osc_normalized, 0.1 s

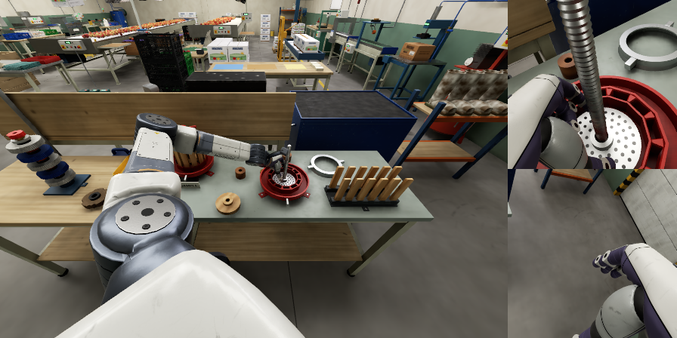R 491 -426 548, 0 0 -100, 100 0 0, 96, tips 15 -12 123, 21 106 124, 4 106 125, -13 107 122, -28 104 102. L 586 421 82, 27 -38 -88, -83 -56 -1, 42, tips 14 -8 124, 15 -86 126, 6 -44 68, -10 -42 60, -22 -40 55. Head 50 43. Camera 104 63 647, 48 56 -68, 76 -65 0

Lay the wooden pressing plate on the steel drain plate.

[0.000, 0.000, 0.000, 0.000, 0.000, 0.000, -1.00, 0.000, 0.000, 0.000, 0.000, 0.000, 0.000, 0.000, 0.000, 0.000, 0.000, 0.000, 0.000, 0.000, 0.000, 0.000, -0.117, 0.037, 0.022, 0.001, 0.000, -0.031, 0.10, 0.000, 0.000, 0.000, 0.000, 0.000, 0.000, 0.000, 0.000, 0.007, 0.000, 0.000, 0.000, 0.000, -0.001, 0.009, 0.000, 0.000]
